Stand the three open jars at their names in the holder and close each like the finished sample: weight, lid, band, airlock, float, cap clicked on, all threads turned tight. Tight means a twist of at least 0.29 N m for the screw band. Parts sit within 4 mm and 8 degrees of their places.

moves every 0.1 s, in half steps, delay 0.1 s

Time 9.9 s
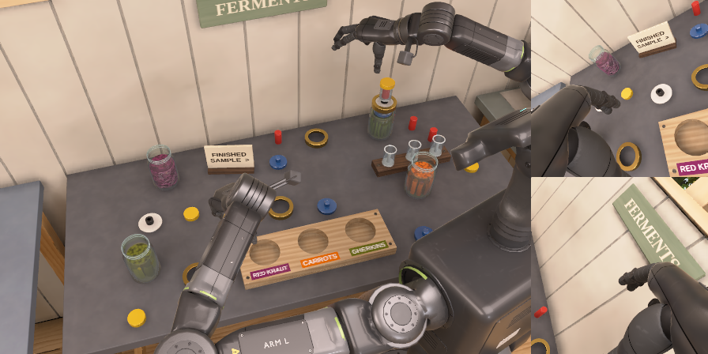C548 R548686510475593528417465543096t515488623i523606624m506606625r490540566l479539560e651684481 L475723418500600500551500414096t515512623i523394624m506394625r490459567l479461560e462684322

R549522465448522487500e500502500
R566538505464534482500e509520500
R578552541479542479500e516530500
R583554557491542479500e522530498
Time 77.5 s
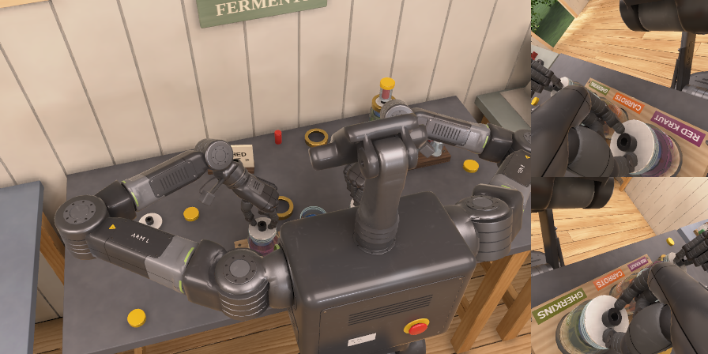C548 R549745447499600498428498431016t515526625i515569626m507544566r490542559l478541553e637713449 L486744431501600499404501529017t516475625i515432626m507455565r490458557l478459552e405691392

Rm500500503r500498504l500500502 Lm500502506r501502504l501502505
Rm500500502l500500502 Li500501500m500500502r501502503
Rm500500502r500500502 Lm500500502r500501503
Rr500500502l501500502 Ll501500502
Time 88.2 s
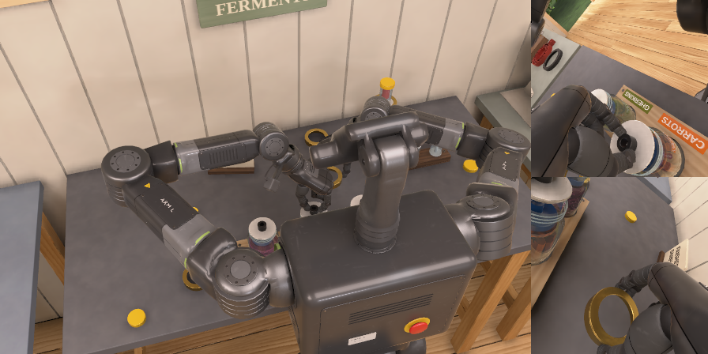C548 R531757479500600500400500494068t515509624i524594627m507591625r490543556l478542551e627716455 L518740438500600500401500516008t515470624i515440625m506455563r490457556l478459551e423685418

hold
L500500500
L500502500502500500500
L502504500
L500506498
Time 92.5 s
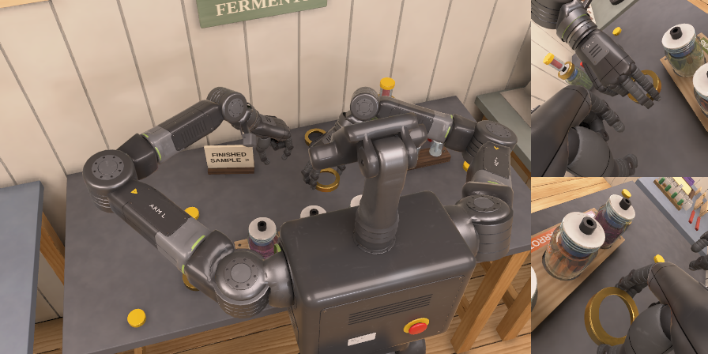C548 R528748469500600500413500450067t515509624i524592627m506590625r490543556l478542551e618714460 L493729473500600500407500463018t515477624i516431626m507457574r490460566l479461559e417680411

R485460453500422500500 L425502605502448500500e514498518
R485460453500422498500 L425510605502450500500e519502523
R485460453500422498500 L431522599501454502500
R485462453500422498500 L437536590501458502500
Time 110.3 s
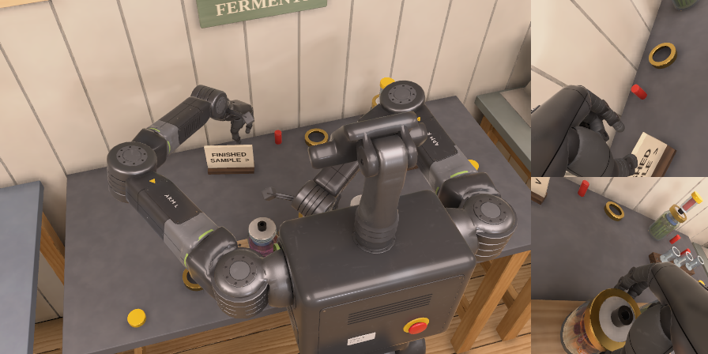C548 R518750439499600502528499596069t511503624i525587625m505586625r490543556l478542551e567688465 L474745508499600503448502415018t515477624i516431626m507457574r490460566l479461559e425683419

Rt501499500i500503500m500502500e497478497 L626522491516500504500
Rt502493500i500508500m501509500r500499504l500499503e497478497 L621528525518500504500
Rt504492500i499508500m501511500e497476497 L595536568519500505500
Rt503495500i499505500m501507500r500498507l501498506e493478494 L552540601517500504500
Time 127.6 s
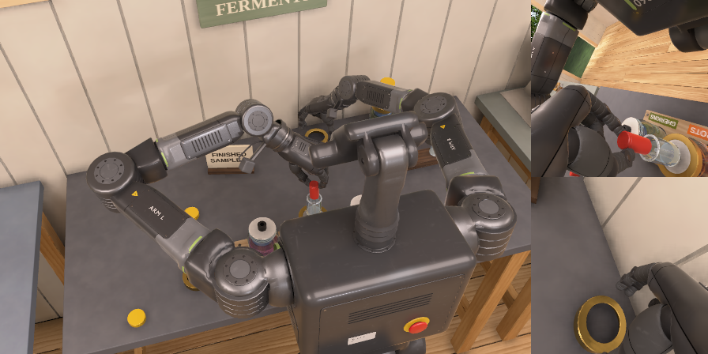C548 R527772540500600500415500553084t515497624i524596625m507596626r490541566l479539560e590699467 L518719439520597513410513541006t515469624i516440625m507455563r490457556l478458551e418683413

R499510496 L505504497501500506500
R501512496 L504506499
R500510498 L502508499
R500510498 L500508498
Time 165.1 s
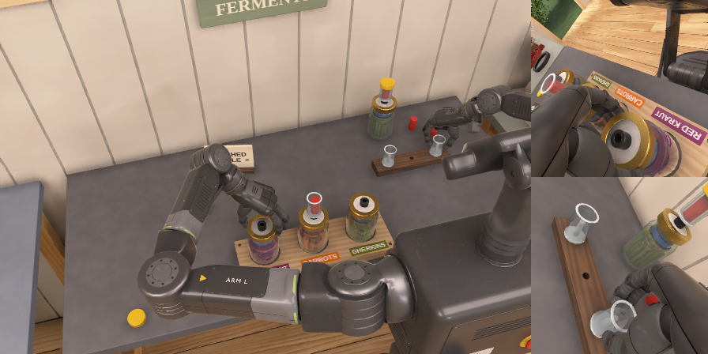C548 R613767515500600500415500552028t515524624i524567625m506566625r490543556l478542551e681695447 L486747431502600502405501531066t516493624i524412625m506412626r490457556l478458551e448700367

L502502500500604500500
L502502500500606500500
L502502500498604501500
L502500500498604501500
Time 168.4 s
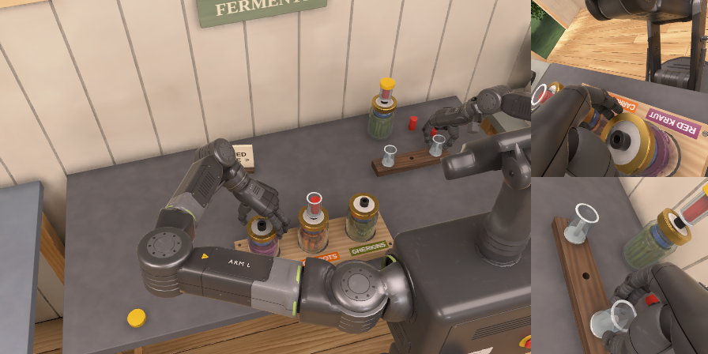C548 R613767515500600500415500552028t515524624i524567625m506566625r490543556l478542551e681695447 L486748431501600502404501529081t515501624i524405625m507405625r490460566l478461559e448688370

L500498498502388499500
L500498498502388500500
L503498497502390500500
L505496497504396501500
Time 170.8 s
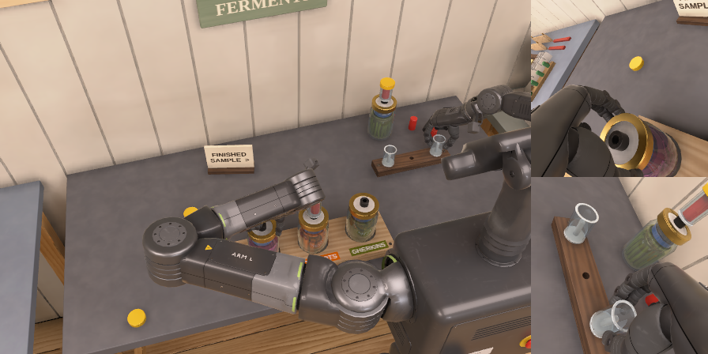C548 R614767516500600500415500552028t515524624i524567625m506566625r490543556l478542551e681695447 L486748431497600498591502459065t516493625i524413626m506412625r490460563l479461557e449688375

L499514494500596500500l500500498
L499514494500604500500t503454488r500500497l500500498
L499514496498606500500
L497514495498608500500r500499497l500499498
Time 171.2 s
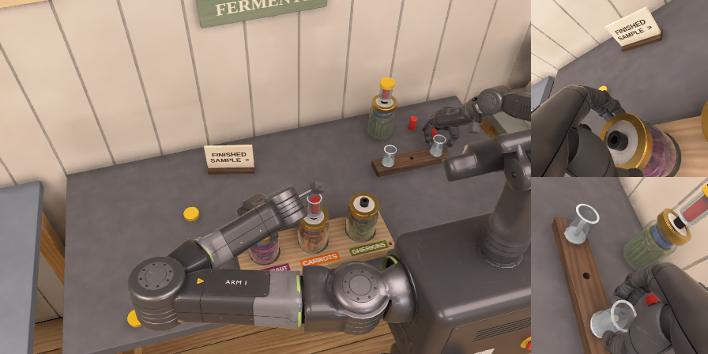C548 R614766515500600500415499552028t515524624i524567625m506566625r490543556l478542551e681695447 L487748431496600500550502414065t515493624i525413625m506412625r490460560l479460554e446690356

L498514493499606498500
L497514495499606498500
L497516495499604498500r500499498l500499498
L497516497499604498500
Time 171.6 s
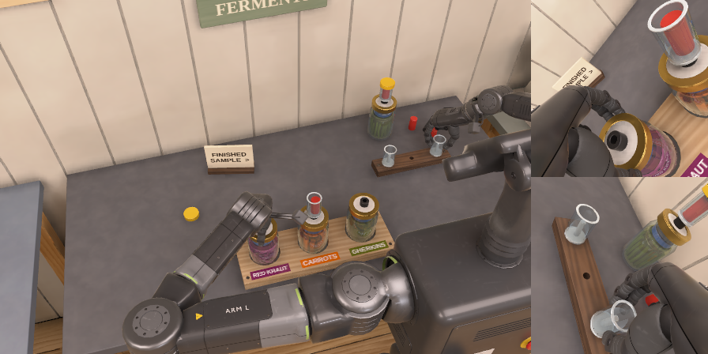C548 R614766515500600500415499552028t515524624i524567625m506566625r490543556l478542551e681695447 L487748431497600502483501401065t514493624i524413625m506412625r490459558l479459552e447692337

L495516497499604498500
L496516499499604498500m499522496r499498499
L496516499498606500500
L496514499498608500500
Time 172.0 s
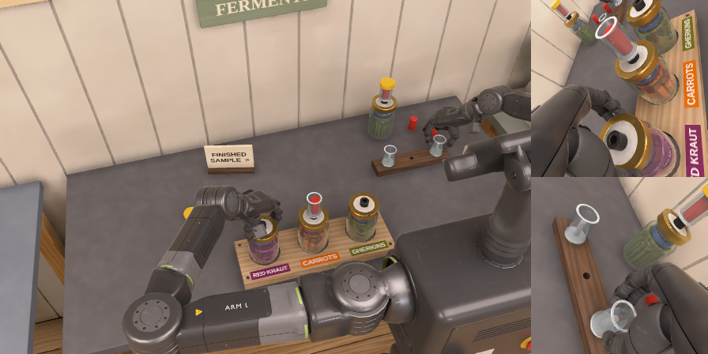C548 R614766515500600501415499552028t515524624i524567625m506566625r490543556l478542551e681695447 L486748430499600504425502434065t514493624i524413625m506412625r490458556l478459551e447692340

L498516500498608500500
L498516500498606500500
Rt502520495i498488497 L498516500498606500500
L500514500498606500500
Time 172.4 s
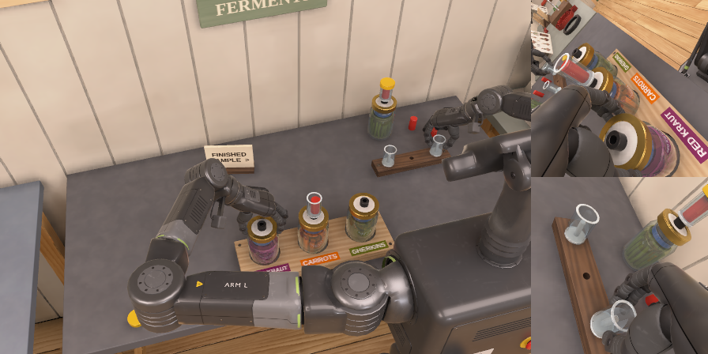C548 R613766515500600500415500552028t515524624i524567625m506566625r490543556l478542551e681695447 L486749430502600504400502498065t514493624i524413625m506412625r490457556l478459551e446691355

L500514500498606501500
L500514500498604501500
L500514500498600501500
L502514500498582501500
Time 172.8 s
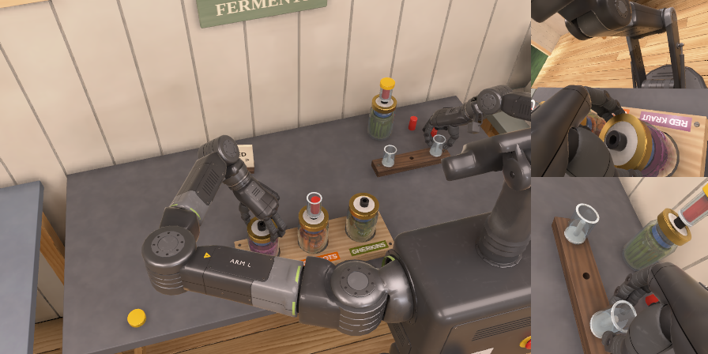C548 R613767515500600500415500552028t515524624i524567625m506566625r490543556l478542551e681695447 L485749430504600501422502563065t514493624i524414625m506412625r490457556l478459551e449692373

L502514499498564501500
L502514499498554500500
L500514498498550500500
L500514498498550500500
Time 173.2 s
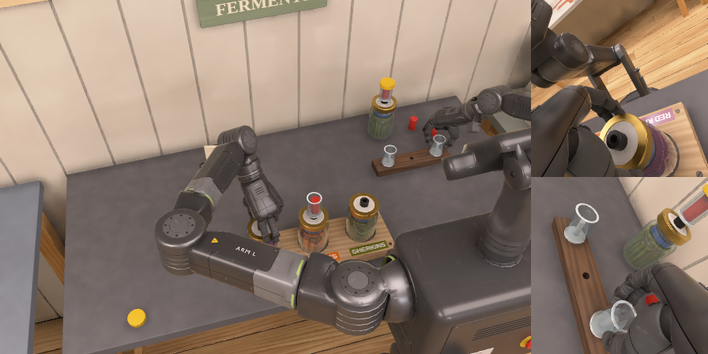C548 R614767515500600500415500552028t515524624i524567625m506566625r490543556l478542551e681695447 L486749431504600499452502587065t516493624i524413625m505413625r490457556l478459551e452693383

L500514498500548502500
L500514498500538500500
L499514498500526500500
L499514498498520500500
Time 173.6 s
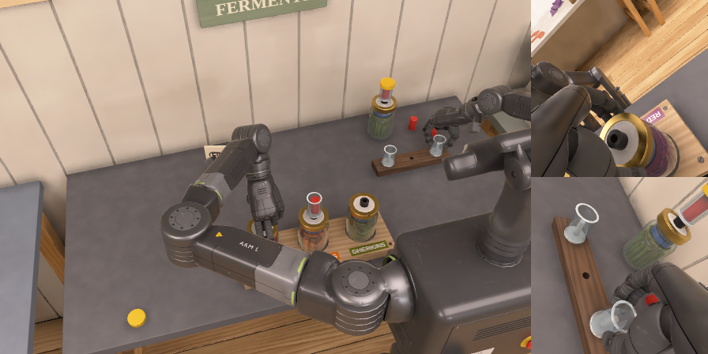C548 R614767515500600500415499552028t515524624i524567625m506566625r490543556l478542551e681695447 L486749431503600499480502598065t520493624i524413625m504413625r490457556l478459551e454693388

L500514498498520500500
L500514498498520500500
L498500500500494500500
hold
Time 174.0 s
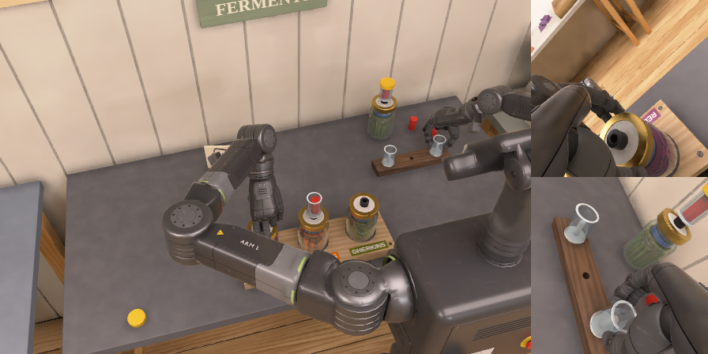C548 R614767515500600500415500552028t515524624i524567625m506566625r490543556l478542551e681695447 L486749431503600498490502599065t521493624i524413625m504413625r490457556l478459551e455693389

L499500498
hold
Lt502454488
R500488498 Lt501473497i498514499m501512498
R500468498 Lt500498500i500501500m500501500e500492500
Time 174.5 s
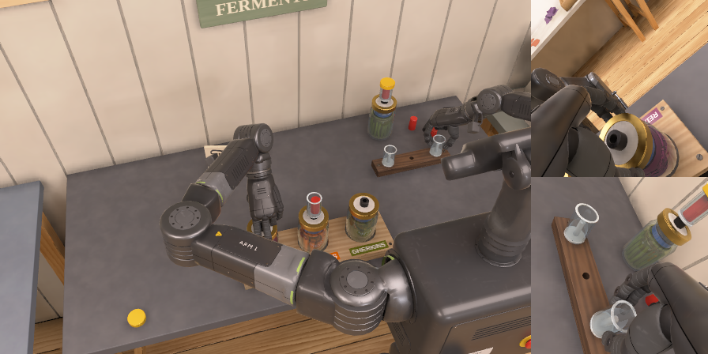C548 R613767516500600500415500552028t515524624i524567625m506566625r490543556l478542551e681695447 L485749431503600498484502599065t517493624i525413625m504413625r490457556l478459551e454693388

R497444495500498500500 Lt500501500i500499500m500499500
R494422492500494500500 Lt500501500i500499500m500499500e501486502
R479416476500486500500 Lt500501500i500498500m500498500
R455416450500474500500 Lt500501500i500498500m500498500e501484502
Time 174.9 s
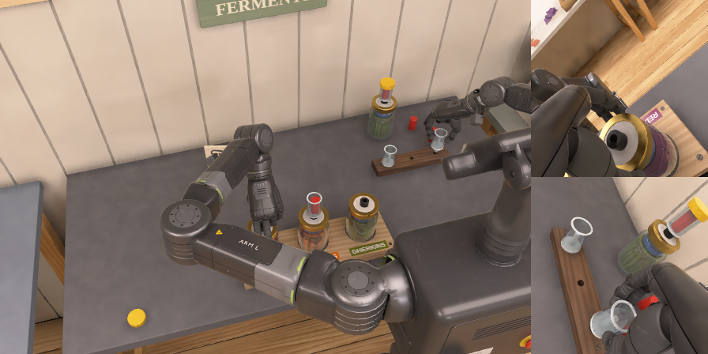C548 R613758515500600500414500551028t515524624i524567625m506566625r490543556l478542551e683691446 L485749431503600498484502599070t518496624i525411625m504411625r490457556l478459551e454692388

R432428426500462500500 Lt499508499i500492500m500492500r500501502l500501502
R418436414500454500500 Lt498509500i499490500m501490500r500502506l501502505e500484500
R415446409498450500500e478480513 Lt498506500i499494500m501494500r500501504l500501504
R414452407498448500500e466480521 Lt498501500i499500500m502500500r501503504
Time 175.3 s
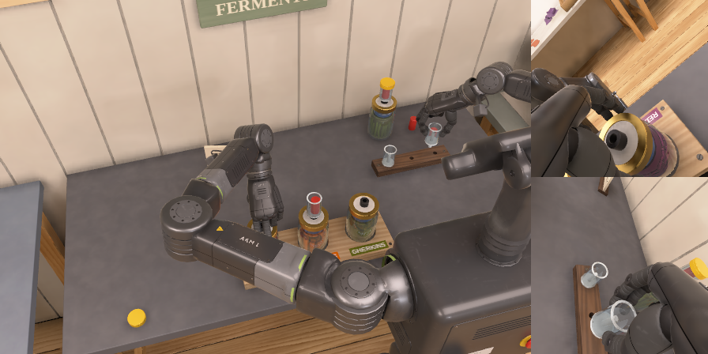C548 R604745505500600501406499534028t515524624i524567625m506566625r490543556l478542551e683686446 L485749431503600498484502599080t517500624i525405625m504405625r490458557l478459552e455689389

R414454407498448500500e462480522 Lt499498500i500503500m501503500r501502504l500500502
R414458407498446500500e453484525
R412458406500444500500 L500488498i500501500r500500502
R410462404500444500500 L500468498r499500502l500500502e500472498
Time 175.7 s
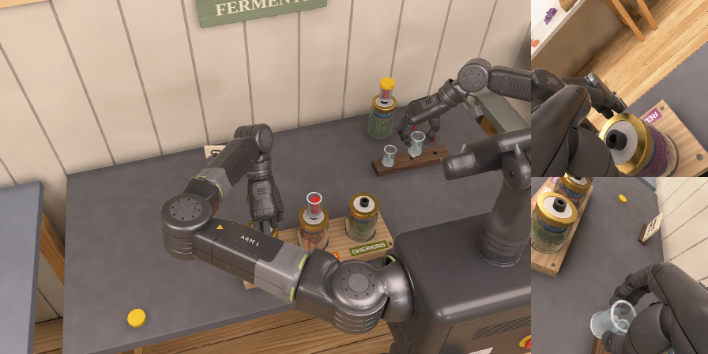C548 R587736487500600500400500500028t515524624i524567625m506566625r490543556l478542551e676682450 L485749431503600498484502599084t515503624i524404625m506403625r491461563l478460556e455689389

R412464404498446501500 L498446501500492500500e501454496
R413464402498446501500e452492519 L490430506500474500500r500499501e500446490
R414468405498450501500e413488526 L475434519500454502500t500493500i500505500m500505500r500499501l501501502e499462487
R417478410498454500500e410492523 L452458536500436502500t500488500i500510500m500511500e498484491
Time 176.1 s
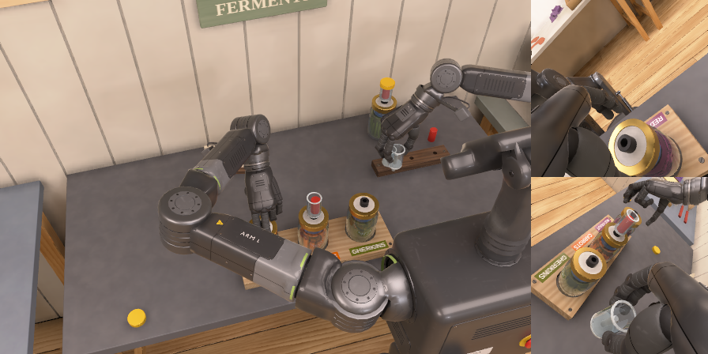C548 R570728469500600500407500464028t515524624i524567625m506566625r490543556l478542551e662680456 L485742431503600498481502598083t515502624i524404625m506404625r490461565l478460558e455682388

R425484420498462500500e413494518 L435486548500428502500t500487500i500512500m500512500e500500500
R437494431500470500500 L430512551500424502500t500494500i500510500m500510500
R455506448500478500500 L437526546497422503500t500495500i500505500m500505500
R473516467500484500500 L442534543499422504500i500501500m500501500
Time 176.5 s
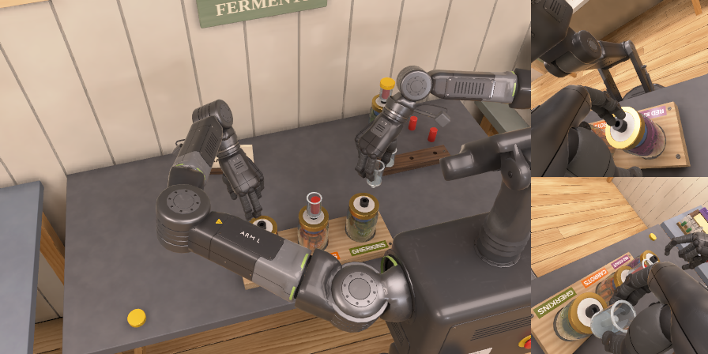C548 R554725452500600499421500438028t515524624i524567625m506566625r490543556l478542551e646678459 L475736438503600499442503582061t515491624i524415625m506415625r490460566l479461560e455680387

R488516483500492502500 L447536540500424502500t500490500i500503500m500503500r500500498l500499498
R496510491500496502500 L447538540501424502500t500500501i500501500m500501500r500500499l500499500e498522500
L449538539501424502500t500501500r500500501e498516500
L447540539501422504500r500500501l500500501
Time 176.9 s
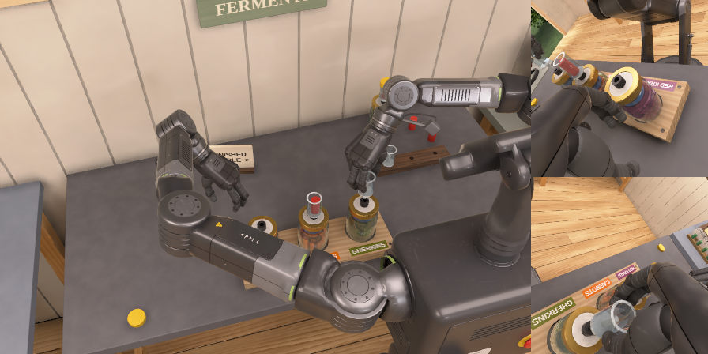C548 R549728446500600499428500431028t515524624i524567625m506566625r490543556l478542551e641681460 L462744448503600498407503536049t515484624i524420626m506420625r490460565l479461559e455685388

L450544537501422504500
L449544539501422502500
L449546539501424502500
L449548539501424502500
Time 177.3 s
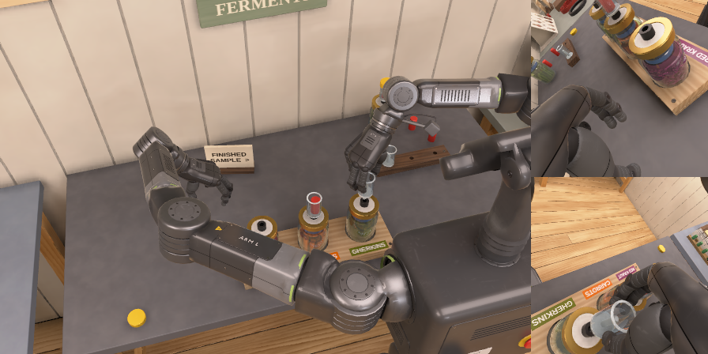C548 R549728446500600499428500431028t515524624i524567625m506566625r490543556l478542551e641681460 L451752456501600499401501484053t515487624i524419625m506419625r490460566l478461560e454689387

L450552537501424502500
L452554538501428502500
L457554533501436502500
L467552527501446502500
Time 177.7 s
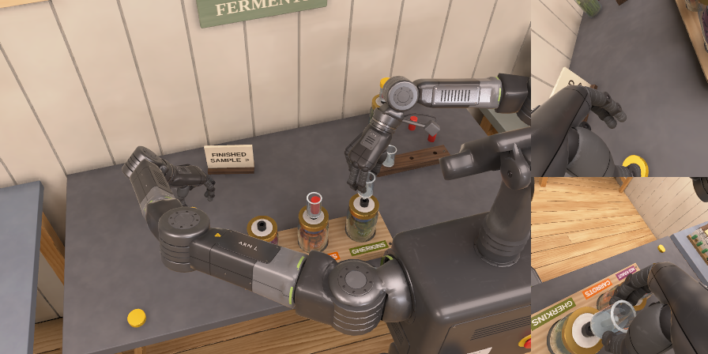C548 R549728446500600499428500431028t515524624i524567625m506566625r490543556l478542551e641681460 L440762464501600499421500438053t515487624i524419625m506419625r490460566l478461560e453695386

L476546521501456502500
L486538513501468502500
L494528507501480502500
hold
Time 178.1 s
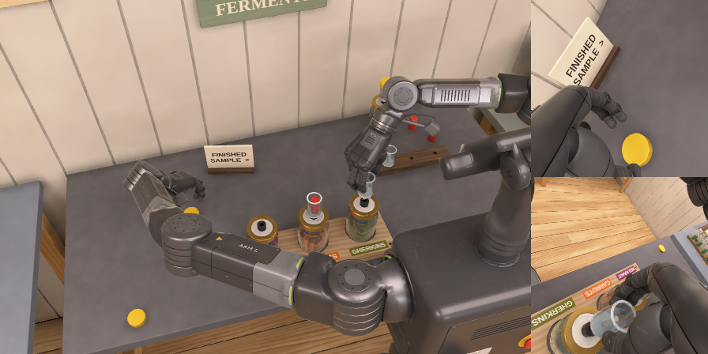C548 R549728446500600499428500431028t515524624i524567625m506566625r490543556l478542551e641681460 L435771468501600499442500418053t515487624i524419625m506419625r490460566l478461560e454700386

L502502499502498500500
hold
hold
hold
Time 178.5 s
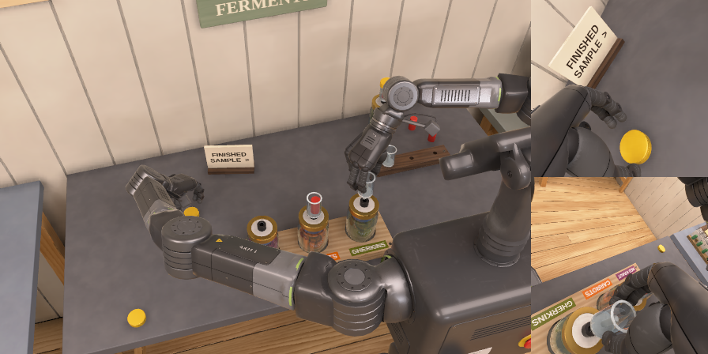C548 R549728446500600499428500431028t515524624i524567625m506566625r490543556l478542551e641681460 L434774468500600500447500415053t515487624i524419625m506419625r490460566l478461560e454701386

hold
R504498499 L505496497
L507494498
hold
L502496499
hold
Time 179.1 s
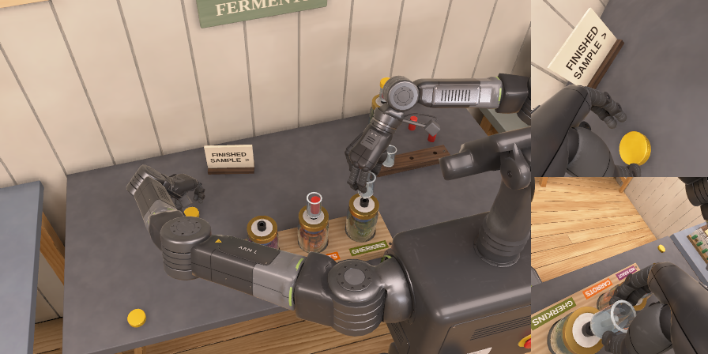C548 R549728446500600499428500431028t515524624i524567625m506566625r490543556l478542551e641681460 L435773468500600500447500415053t515487624i524419625m506419625r490460566l478461560e454700385

hold
L502498499
L501500496
R505500497 L499504496
R504502499 L501506496
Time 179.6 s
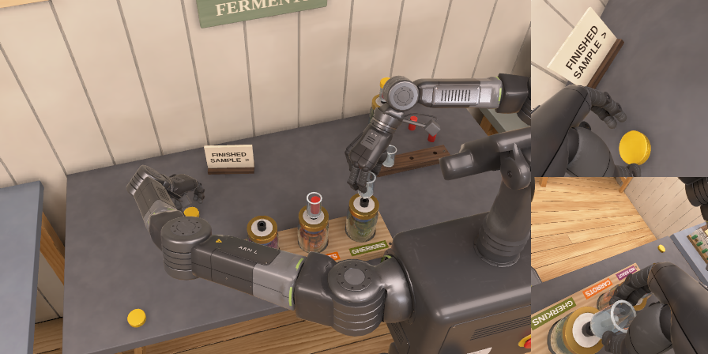C548 R549728446500600499428500431028t515524624i524567625m506566625r490543556l478542551e641681460 L434774468500600500447500415053t515487624i524419625m506419625r490460566l478461560e454700385

R504506499 L502508499
R502508500 L502508499500500502500
R502510499 L502510499
R502510499 L502508499
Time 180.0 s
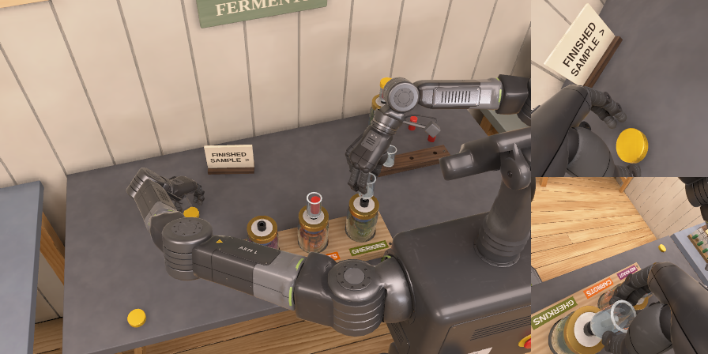C548 R549729446500600499428500431028t515524624i524567625m506566625r490543556l478542551e641681460 L434776468500600500447500415053t515487624i524419625m506419625r490460566l478461560e454702386

R502510499 L502508499t500494500i500505500m500505500
R502510499 L502508499
R502510499 L502508499i500505500m500505500
R502510499 Lt500496500i500505500m500505500
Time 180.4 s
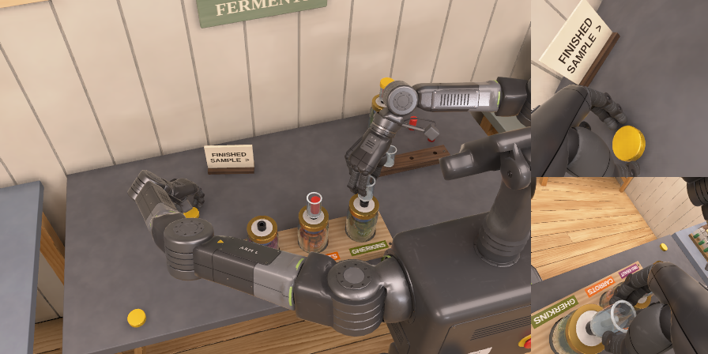C548 R549731447500600499428500431028t515524624i524567625m506566625r490543556l478542551e641683460 L434778468500600500447500415046t515483624i524423626m506423625r490460566l478461560e455703386

R502510499 Lt500496500i500505500m500505500
R503510497 Li500506500m500505500
R503510497 Lt500501500i500501500m501500500
R504510499 Lt501492499i499503499m500503499r500500499l501500499
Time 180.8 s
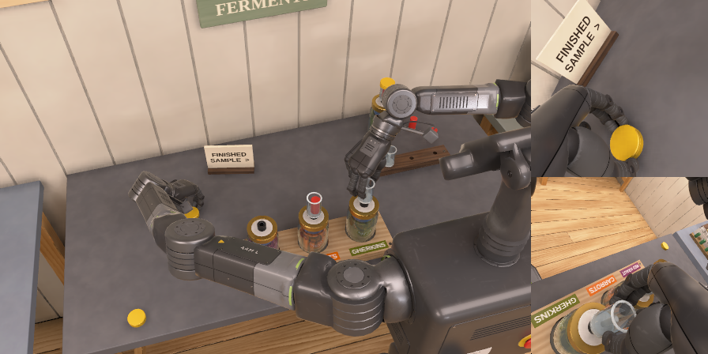C548 R549734446500600499428499431028t515524624i524567625m506566625r490543556l478542551e641684460 L434779468500600500447500415039t515481624i524428626m506428625r490460566l478461560e455704387

R504508499i498488496m501492497e494498501 Lt501483497i499507498m500506498r500500497l501500497
Lt502477495i499510498m499510497
Lr500500497
R502498499 Lt502478495i499512498m500511497r500500497l500500498
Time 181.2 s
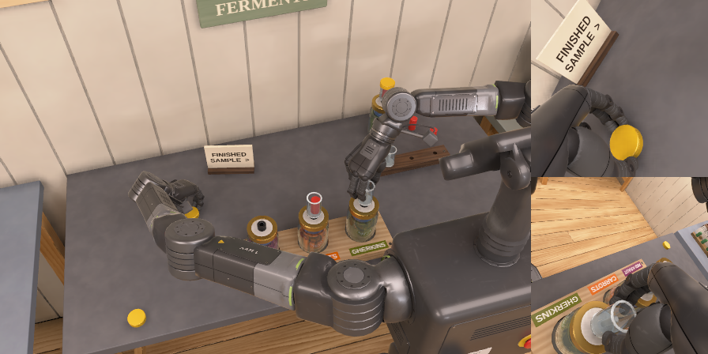C548 R549736446500600499428500431028t515524624i523567625m506566625r490543556l478542551e641684460 L434779468500600500447500415036t515479624i524428625m506428625r490460564l479460558e455704387

Lt502479495l501500498
Rt502517496i498490498m500494498 L504494499r500500497l501499498
Rt501507499i499496499m500498499 L507478496i498512497r500500497l500499498
Rt500499500i500501500m500501500 L512458495500502500500
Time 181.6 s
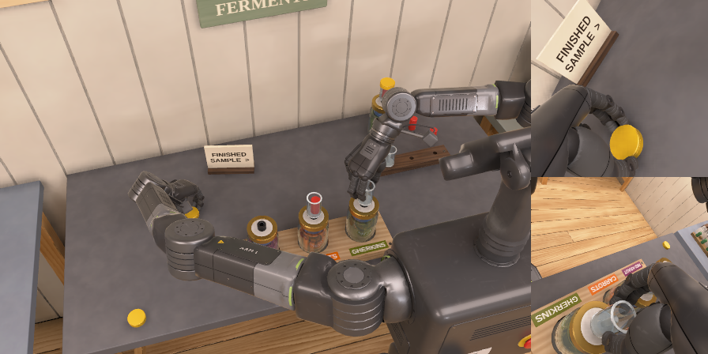C548 R549736446500600499428500431028t515523624i523567625m507566625r490543556l478542551e641684460 L434779468500600500447500415035t515479624i525429626m506429625r490460561l479460555e455704387

Rt500499500m500501500 L530438489500506500500r500499497l500500498
Rt500498500i500501500m500502500 L547426483500508500500
Rt500498500i500502500m500502500 L570416474500512500500l500499498
R502496499t500495500i500505500m500506500r500499501l500500501 L586412468500516500500
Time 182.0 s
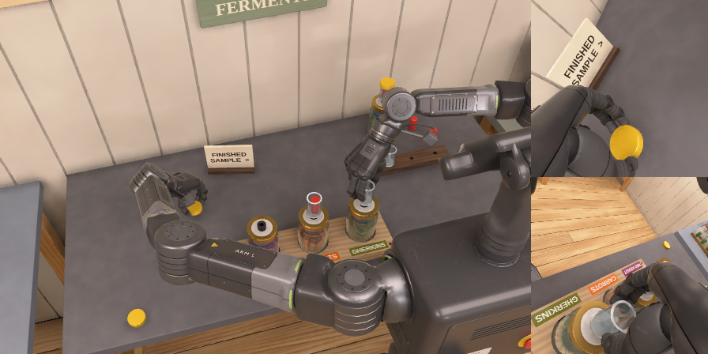C548 R549735447500600499428500431032t515521624i523569625m507568625r490543556l478542551e641684460 L439769466499600500445500417035t515479624i524429626m506429625r490459558l479460553e451697380

R502478499t500495500i500507500m500508500r500498504l501498503 L599412465499518498500r499499499
R504456499t500497500r500499503l501497504 L602412463499518498500
R516436504500506500500r500499506l500499503 L602416463499518498500e492470459
R532432514500512500500t500504500i500498500m499498500r500499507l500499506 L604416462500520498500r500498499e493472469
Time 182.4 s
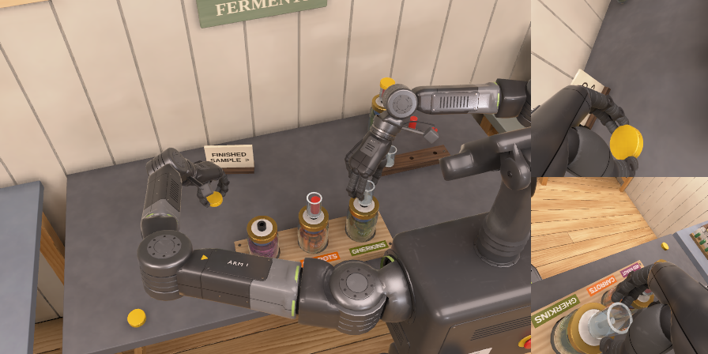C548 R549732446500600499428499431044t515517624i523575625m507576625r490541559l479540554e641683460 L456753460500600500436500423035t515479624i524429626m506429625r490459556l478458551e448690369

R566452533500524500500t500506500i500495500m499495500 L608418463500520498500e500476475
R601484550500536500500 L608420461498520500500e500478484
R620512566500546498500t500504500i500496500m500496500 L608422461498520500500
R620522575500550500500t501505500l501500500e621508462 L610424461498520500500
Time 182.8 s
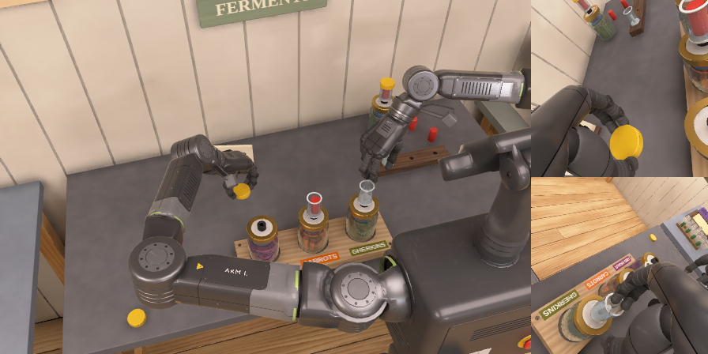C548 R557723451500600499421500439037t515521624i523573625m506573625r490540566l478539559e654678458 L473739454500600500428500431035t515479624i524429626m506429625r490457556l478458551e447685363

R609532582500554500500t500501500e607510458 L610428461500520498500
R600534586500556500500t500504499i500497499m500498499e591510458 L608432461500520498500
R595540593500560498500t500499500i501500500m500499500 L609444459499518498500
R588538602500560498500 L607456460498516500500
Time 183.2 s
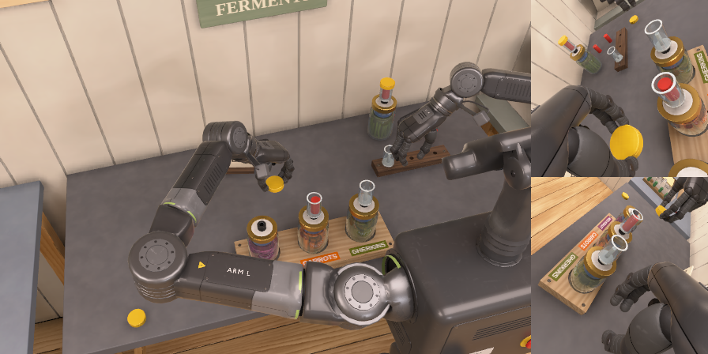C548 R581729468500600499404499474030t515525624i523569625m506570625r490540566l479539560e676680450 L497724446500600500418500442035t515479624i524429626m506429625r490457556l478458551e447680363

R579542608502560499500i500501501 L591484467498512500500
R569544612502562499500 L572510474500510498500
R558546617502562500500e507506496 L543528484500506498500
R547546621500562500500 L521532491500504498500
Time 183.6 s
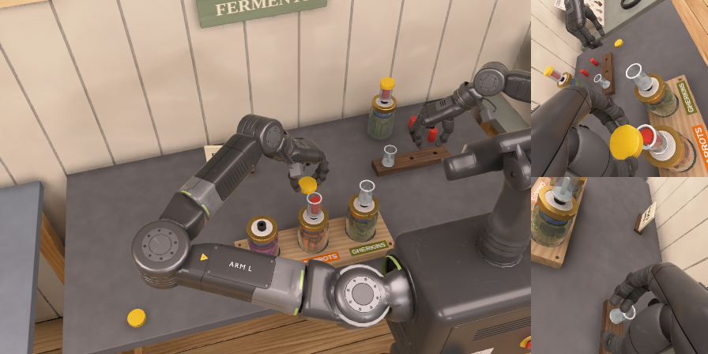C548 R597737489500600499401500514031t515524624i524570626m506569625r490540566l479539560e684684445 L515720440500600500413500450035t515479624i524429626m506429625r490457556l478458551e448678367

R535546624502560499500 L505522495
R527546626502560499500
R516548628502558499500e440512537 Lt503478494
R510550628502556500500e421514544
